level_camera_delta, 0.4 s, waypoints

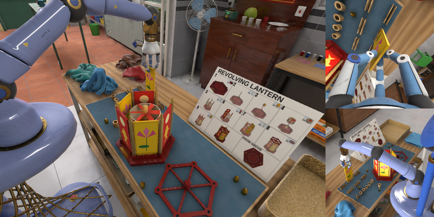R -48 401 848, 0 100 0, 80 0 60, 8, tips 0 -15 147, 10 6 146, -8 5 147. Base. Camera 1396, 2 62 79, 100 -4 0

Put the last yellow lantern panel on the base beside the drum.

R500496500499500501502t500522488i475486482m524485480 B500501500
